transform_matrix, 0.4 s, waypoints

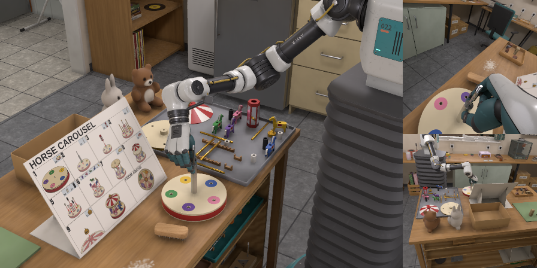R 482 -365 928, -15 30 -94, 90 43 -1, 4, tips 14 33 124, 16 61 125, 7 44 67, -10 40 60, -21 40 54. Base. Camera 1430 497 1860, -64 -56 -54, -66 75 0
matrix: -0.400 0.904 -0.153 0.482 0.853 0.428 0.298 -0.365 0.335 -0.011 -0.942 0.928; gripper: 0.004; thumb: 0.014 0.033 0.124; index: 0.016 0.061 0.125; middle: 0.007 0.044 0.067; ring: -0.010 0.040 0.060; little: -0.021 0.040 0.054
base: 0.000 0.000 0.000

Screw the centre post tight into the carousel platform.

matrix: 0.263 0.961 0.087 0.480 0.903 -0.276 0.328 -0.364 0.339 -0.008 -0.941 0.928; gripper: 0.000; thumb: 0.018 0.048 0.120; index: 0.018 0.045 0.120; middle: 0.007 0.044 0.064; ring: -0.010 0.041 0.058; little: -0.021 0.041 0.052
